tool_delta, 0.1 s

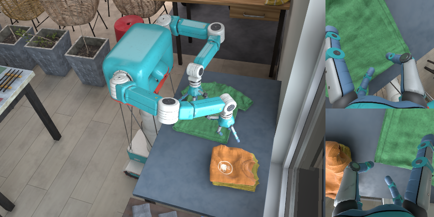R 174 1277 965, 0 100 1, 80 -1 60, 40, tips 0 -27 123, 96 0 108, 0 27 123, -90 0 114. L 33 1256 1144, -5 97 -23, -21 -23 -95, 40, tips 0 27 123, 96 0 108, 0 -27 123, -96 0 108. Base. Camera 1369, -9 74 67, 99 12 0

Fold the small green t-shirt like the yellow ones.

R500503499501499515501i500500500m500500500r497500497 L536473491504503492501t500500500i500500501m500500500r500500500
